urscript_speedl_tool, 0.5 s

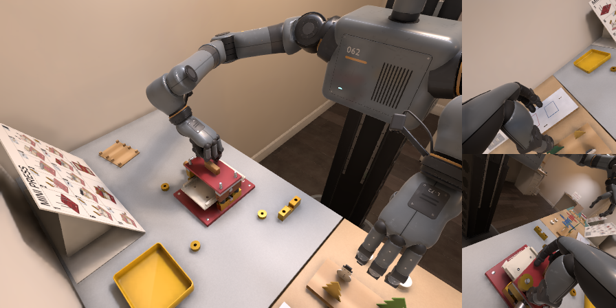R -86 552 588, 0 100 1, 86 1 -50, 26, tips 16 15 123, 26 70 125, 6 44 75, -13 40 66. L 224 410 219, -1 100 0, 71 0 70, 58, tips 17 -10 124, 27 -84 125, 6 -84 124, -16 -85 121. Base. Camera 666, -2 68 73, 100 3 0

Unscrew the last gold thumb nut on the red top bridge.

speedl(in_tool([0.059, 0.017, 0.000, 0.00, 0.00, 0.00]), a=5) # right
rq_move(199) # right
set_thumb([0.004, 0.006, 0.001]) # right
set_index([0.002, 0.004, -0.002]) # right
set_middle([0.000, 0.000, 0.000]) # right
set_ring([0.000, 0.000, 0.000]) # right
speedl(in_tool([0.000, 0.000, 0.000, 0.00, 0.00, 0.00]), a=5) # left
rq_move(101) # left
set_thumb([0.000, 0.000, 0.000]) # left
set_index([0.000, 0.000, 0.000]) # left
set_middle([0.000, 0.000, 0.000]) # left
set_ring([0.000, 0.000, 0.000]) # left
set_base([0.000, 0.000, 0.005])
